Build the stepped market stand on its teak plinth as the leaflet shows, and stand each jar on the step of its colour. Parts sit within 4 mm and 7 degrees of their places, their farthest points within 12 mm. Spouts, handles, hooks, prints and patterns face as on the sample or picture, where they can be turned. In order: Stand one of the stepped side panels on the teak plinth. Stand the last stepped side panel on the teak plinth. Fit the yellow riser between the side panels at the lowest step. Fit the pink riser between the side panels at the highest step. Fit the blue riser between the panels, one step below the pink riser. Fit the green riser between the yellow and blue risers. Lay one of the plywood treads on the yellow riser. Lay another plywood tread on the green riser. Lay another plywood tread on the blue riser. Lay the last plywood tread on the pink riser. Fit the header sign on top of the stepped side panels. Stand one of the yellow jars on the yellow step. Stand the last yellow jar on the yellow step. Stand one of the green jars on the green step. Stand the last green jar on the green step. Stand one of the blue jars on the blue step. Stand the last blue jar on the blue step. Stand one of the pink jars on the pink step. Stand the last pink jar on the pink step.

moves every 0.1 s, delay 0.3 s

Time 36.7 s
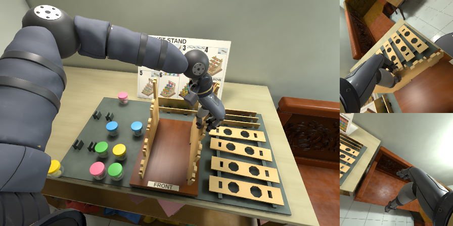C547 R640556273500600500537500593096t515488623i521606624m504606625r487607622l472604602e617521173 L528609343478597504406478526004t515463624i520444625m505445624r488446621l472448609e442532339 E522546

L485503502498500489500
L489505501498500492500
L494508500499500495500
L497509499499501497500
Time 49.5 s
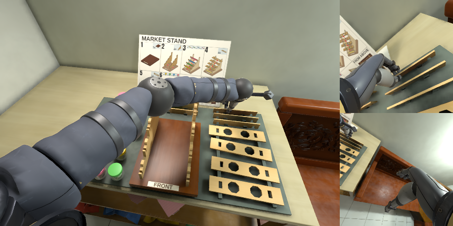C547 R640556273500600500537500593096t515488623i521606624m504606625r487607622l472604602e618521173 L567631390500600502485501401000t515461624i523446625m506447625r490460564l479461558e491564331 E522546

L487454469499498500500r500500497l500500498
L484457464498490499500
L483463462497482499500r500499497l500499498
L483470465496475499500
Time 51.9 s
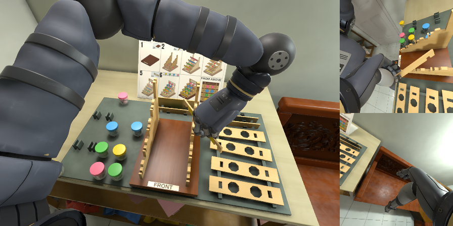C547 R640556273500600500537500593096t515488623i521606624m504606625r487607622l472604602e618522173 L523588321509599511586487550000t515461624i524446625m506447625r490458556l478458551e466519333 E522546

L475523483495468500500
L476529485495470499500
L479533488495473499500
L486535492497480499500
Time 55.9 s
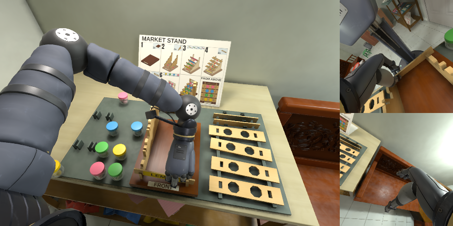C547 R640556273500600500537500593096t515488623i521606624m504606625r487607622l472604602e618522173 L505626308501600494521506598000t516461624i524447625m507448625r490457556l478458551e445542341 E522546

L500501500t502484494i498507497m498509495
L500500500t502483493i498508497m498510495
L500500500t502482493
L501499500
L502499500
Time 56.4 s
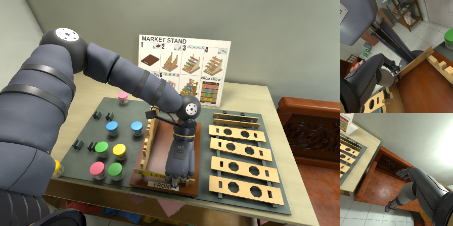C547 R640556273500600500537500593096t515488623i521606624m504606625r487607622l472604602e618522173 L505626308502600494521506598000t516461624i524447625m506448624r490457556l478458551e445542341 E522546

L502500500
L501501500500500498500
L501503500499500497500
L501505500499500496500
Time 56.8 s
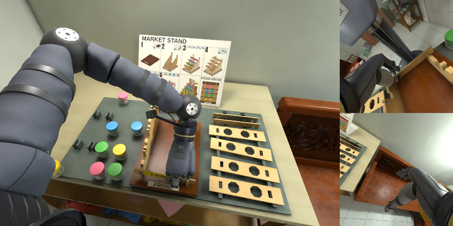C547 R640556273500600500537500593096t515488623i521606624m504606625r487607622l472604602e618522173 L505625308502600494521506598000t516461624i524447625m505448625r490457556l478458551e445542341 E522546

L501506500499500495500
L501506500500499496500
L501505500500499497500
hold
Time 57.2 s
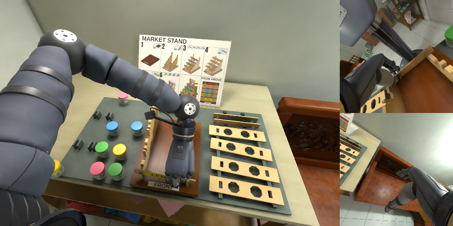C547 R640556273500600500537500593096t515488623i521606624m504606625r487607622l472604602e618522173 L505626308507599493522506597000t517461624i524447625m505448625r490457556l478458551e443543341 E522546

Lt500483493
hold
L501504500
L501503500t499487495i498506497m500507496
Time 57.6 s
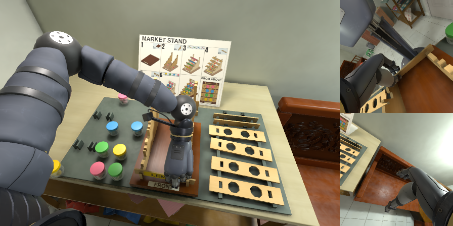C547 R640556273500600500537500593096t515488623i521606624m504606625r487607622l472604602e618522173 L505627308510599493521505598000t517461624i524447625m505448625r490457556l478458551e441544341 E522546

L500501500t500496499i499502499m500503499
L500499500t500501500i500499500m500499500
L500499500t500502500i501498500m500498500
Lt500503500i500497500m500497500
Lt500504500i500496500m500496500
hold
L499499500t499501500i500496500m500496500r500502503l500501504
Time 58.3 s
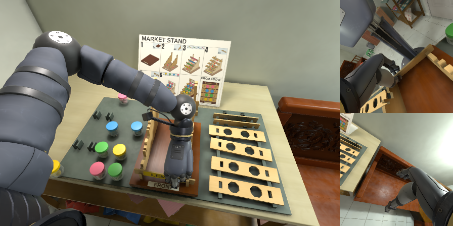C547 R640556273500600500537500593096t515488623i521606624m504606625r487607622l472604602e618521173 L505626308510599493521505598003t517463624i524445625m506446625r490457556l478458551e441544341 E522546

L499489500t499501500m500496500r500502506l500501503
L500476500r500500505l501502506
L500479500t499501500r500500502l500501503
L500491500m501500500r500500502l500500503
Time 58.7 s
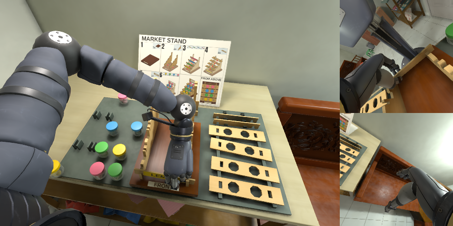C547 R640556273500600500537500593096t515488623i521606624m504606625r487607622l472604602e618521173 L505624308510599493521505598011t516467624i524440625m506441625r490459559l478459554e440543341 E522546

Lm501500500r500500502l500500502
Lr500500502
L499500500t500499500i500501500m500502500r500501503l501501502
L492500500501499501500t500496500i500504500m500504500
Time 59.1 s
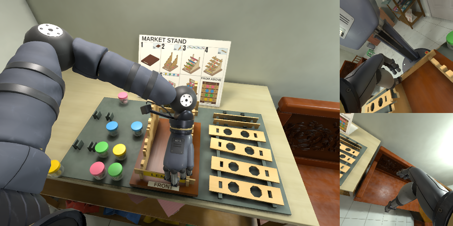C547 R640556273500600500537500593096t515488623i521606624m504606625r487607622l472604602e618522173 L505619308510599493521505598013t515467624i524439625m506439625r490459563l478460558e439540340 E522546

L484500502502498503500m500504500
L477500504503498504500t500496500i500504500m500504500
L474500504503497505500t500497500i500504500m500504500
L475500504503497505500t500497500i500504500m500504500e483491494
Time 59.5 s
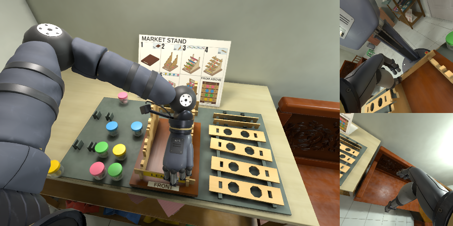C547 R640556273500600500537500593096t515488623i521606624m504606625r487607622l472604602e617522173 L503619308508599494520504598009t515465624i524441625m506442625r490460566l479461559e436539340 E522546

L478500504503498504500t500497500i500504500m500505500
L486500502502498503500t499496500i500504500
L494500500
L499502501t500499500i500501500
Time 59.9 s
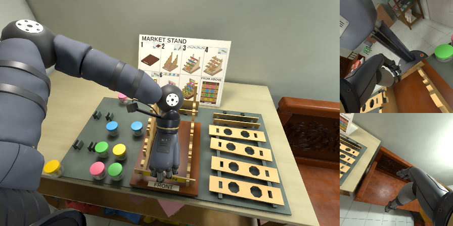C547 R640556273500600500537500593096t515488623i521606624m504606625r487607622l472604602e618521173 L492619310502600499516501599000t516461624i524446625m507447625r490460566l479461560e429536337 E522546

L500505501t501492497i499504498m499504498r500500499l500499499
L501506500t502485494i498507497m499508496r500500497l501500497
L500506500t502483493i498509497m499509496l501500497
L500506500t501492498i499504499m500503499r500500497l501499497
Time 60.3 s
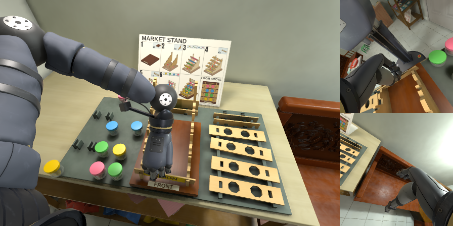C547 R640556273500600500537500593096t515488623i521606624m504606625r487607622l472604602e618521173 L489619310500600500515500599000t515459624i524449625m507449625r490460566l479461559e428536337 E522546

L501505500t500497499i499502499m500501500r500500497l501499497
L501505500t501489496i498505498m500504498l500500498
L501505500t502481492i497509496m499508495r500500497l500500498
L501506500l500500498
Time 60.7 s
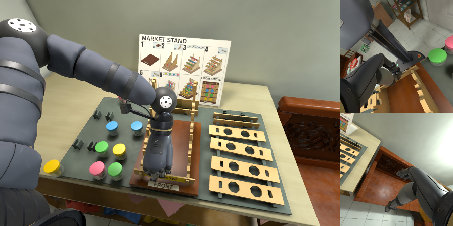C547 R640556273500600500537500593096t515488623i521606624m504606625r487607622l472604602e618521173 L490621310500600500515500599000t515458624i524450625m506451625r490460562l479460556e428537338 E522546

L501506501m499507497r500499497
L501506501l500499498
hold
Lr500499499
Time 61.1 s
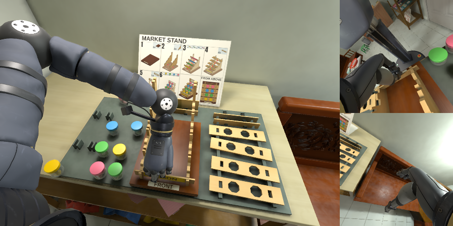C547 R640556273500600500537500593096t515488623i521606624m504606625r487607622l472604602e618521173 L490622310500600500515500599000t515456623i524450625m506452623r490460558l479460553e429537338 E522546

Ll500499499
Lr499499499
Lr499499499
R501502503500499501500 Lr500499499
R501504504501498502500
R502507506502498504500
R502510509503497505500e511517504
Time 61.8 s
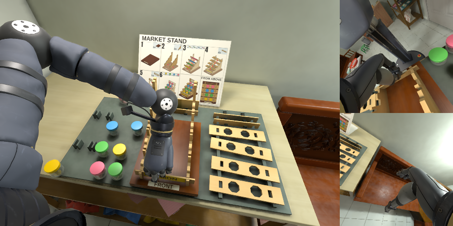C547 R640556274500600500536500593096t515488623i521606624m504606625r487607622l472604602e618522174 L490622310500600500515500599000t515456624i524450625m506453623r490458556l478458551e429537338 E522546

R502512512503495505500e515523507
R501514515504494506500e516526510
R499516519504493507500e516528512
R496518523504492508500e518531518
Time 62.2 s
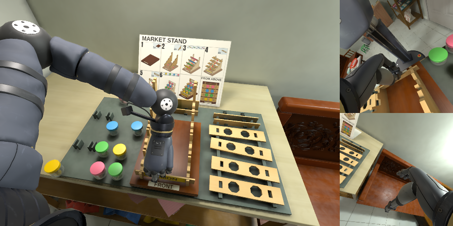C547 R640560277493600504532498595096t515488623i521606624m504606625r487607622l472604602e623529175 L490623310500600500515500599000t516456624i524450625m506453623r490457556l478458551e429538338 E522546

R493519528504490508500e518532522
R489519533505488508500e518532527
R484520537505486508500e517534533
R479518541505485507500e517534539
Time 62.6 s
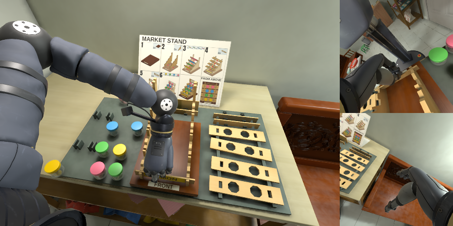C547 R637568288479597509518495598096t515488623i521606624m504606625r487607622l472604602e630542183 L490623310500600500515500599000t516456623i524450625m506453623r490457556l478458551e429538338 E522546

R473518545505484506500e514531545
R466514548505482505500e510526549
R460511550504481504500e507520555
R454509550504480503500e503516557
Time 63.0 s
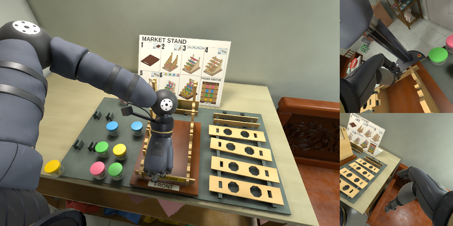C547 R628575303468594510499489599096t515488623i521606624m504606625r487607622l472604602e636556200 L490623310500600500515500599000t516456623i524450625m506453623r490457556l478458551e429538338 E522546

R448505549504479501500e499510560
R444502547504479499500e494506562
R441500544505479497500e490500561
R439498539504479496500e486493559
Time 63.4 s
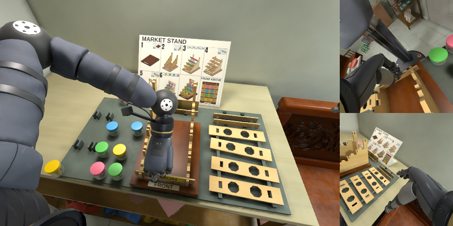C547 R608579324462592504469483594096t515488623i521606624m504606625r487607622l472604602e638563225 L490623310500600500515500599000t516456623i524450625m506453623r490457556l478458551e429538338 E522546

R438496534504479495500e482489557
R438496530504479493500e478487554
R440496525504480492500e476485548
R443496520504482492500e474480545
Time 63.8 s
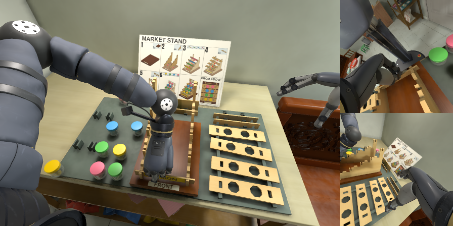C547 R579578342468595497437481575096t515488623i521606624m504606625r487607622l472604602e632561251 L490623310500600500515500599000t516456623i524450625m506453623r490457556l478458551e429538338 E522546

R447496516504484491500e474480539
R451497513504485491500e473481533
R456498510504486491500e474481528
R462498507503488492500e475481524
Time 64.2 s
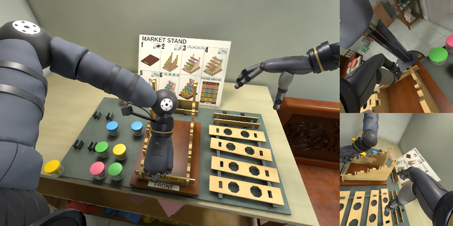C547 R555576349482598496417487554096t515488623i521606624m504606625r487607622l472604602e620553271 L490623310500600500515500599000t516456623i524450625m506453623r490457556l478458551e429538338 E522546

R468499505503490493500e478483519
R474499504503491493500e480487516
R480500503502493494500e483490513
R486501502501495496500e488493508
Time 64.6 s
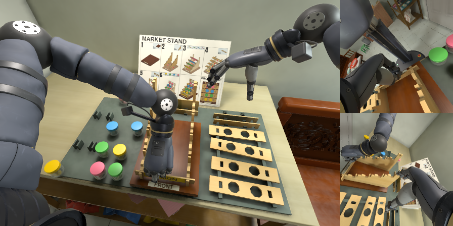C547 R540575352495600498408496538096t515488623i521606624m504606625r487607622l472604602e609545281 L490623310500600500515500599000t516456623i524450625m506453623r490457556l478458551e429538338 E522546

R492501502501497498500e494495503
R496500502
R499500501
hold
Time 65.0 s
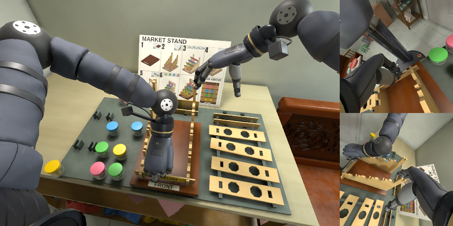C547 R534575353500600500405500532096t515488623i521606624m504606625r487607622l472604602e604542285 L490623310500600500515500599000t516456623i524450625m506453623r490457556l478458551e429538338 E522546

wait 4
R501501502
hold
hold
hold
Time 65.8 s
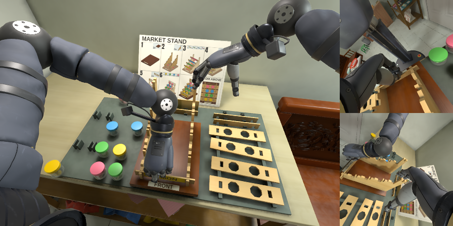C547 R534575353500600500405500532096t515488623i521606624m504606625r487607622l472604602e604542285 L490623310500600500515500599000t516456623i524450625m506453623r490457556l478458551e429538338 E522546

R498498506
R495495513
R493496520
R493500523
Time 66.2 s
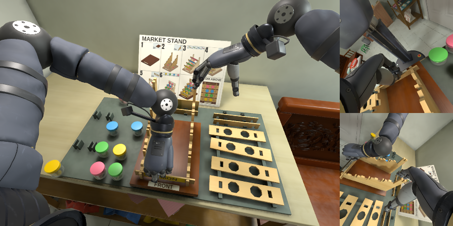C547 R534575354500600500405500532096t515488623i521606624m504606625r487607622l472604602e603542286 L490623310500600500515500599000t516456623i524450625m506453623r490457556l478458551e429538338 E522546

R495507520
R497514515
R499520508 L501506501
R500522503
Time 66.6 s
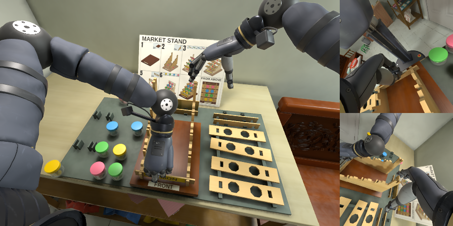C547 R531576362500600500405500532096t515488623i521606624m504606625r487607622l472604602e595542291 L490623310500600500515500599000t516456623i524450625m506453623r490457556l478458551e429538338 E522546

R501520501
R501514501
R500508500
R500503500
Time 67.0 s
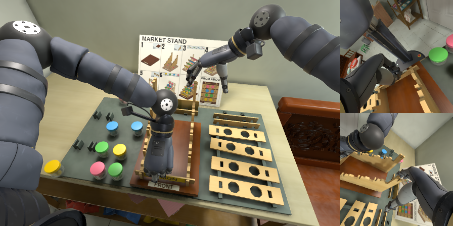C547 R531584364500600500405500532096t515488623i521606624m504606625r487607622l472604602e594547292 L490623310500600500515500599000t516456623i524450625m506453623r490457556l478458551e429538338 E522546

hold
hold
R503500501
R506500500
R508500500e505497497
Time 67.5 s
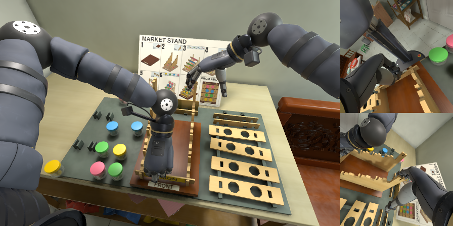C547 R531585363500600500405500532096t515488623i521606624m504606625r487607622l472604602e594548292 L490623310500600500515500599000t516456623i524450625m506453623r490457556l478458551e429538338 E522546

R508501500
R507501500
R506501500 L502505501
R506501500i500498501
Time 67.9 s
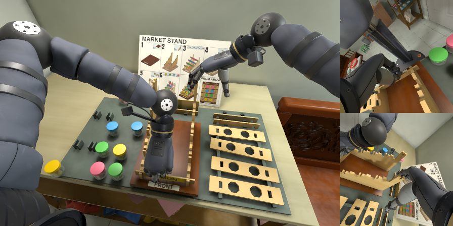C547 R533585363500600500405500532096t515488623i521607624m504606625r487607622l472604602e596547291 L490623310500600500515500599000t516456623i524450625m506453623r490457556l478458551e429538338 E522546

hold
R503501501
hold
Ri499497501
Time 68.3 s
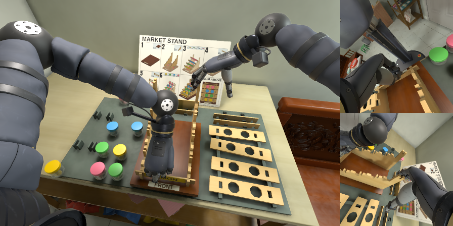C547 R535585363500600500405500532096t515488623i521607624m504606625r487607622l472604602e597548290 L490623310500600500515500599000t516456623i524450625m506453623r490457556l478458551e430538338 E522546

hold
R501500501
R500494501i500497501
R497487501
R495481501
R494479500i500501500 L501505501
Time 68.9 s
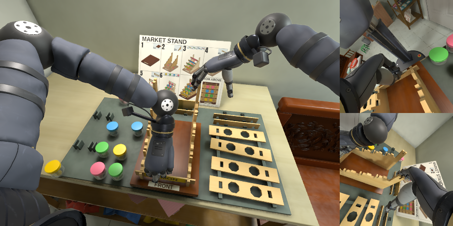C547 R535584363500600500405500532096t515488623i521606624m504606625r487607622l472604602e597547290 L490623310500600500515500599000t516456623i524450625m506453623r490457556l478458551e430538338 E522546

R499482493
R506489485i500502500
R514496476500502500500e528495481
R520503468500504500500e537498473
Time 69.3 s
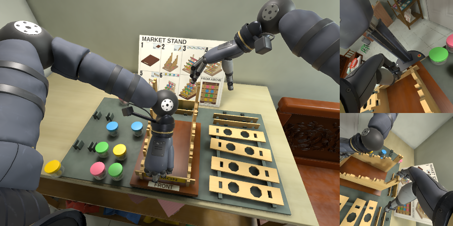C547 R534576362500600500405500532096t515488623i521605625m504606625r487607622l472604602e596543290 L490623310500600500515500599000t516456623i524450625m506453623r490457556l478458551e430538338 E522546

R524510463500506501500e541504468
R525516461499508501500e541506463
R525520462499509500500
R525522463499509500500
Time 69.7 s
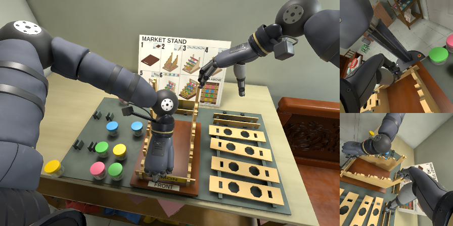C547 R543577347500600501408499539096t515488623i521606624m504606625r487607622l472604602e611543280 L490623310500600500515500599000t516456623i524450625m506453623r490457556l478458551e429538338 E522546

R524524463499509500500
R524526464500509500500
R523527465500508500500
R523529466499507500500
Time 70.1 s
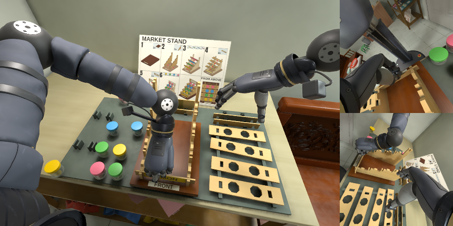C547 R552585332500600500413500550096t515488623i521606624m504606625r487607622l472604602e625546263 L490623310500600500515500599000t516456623i524450625m506453623r490457556l478458551e429538338 E522546

R522530469499505500500e516508460
R521529472500503500500
R517525476
R513522481499500500500
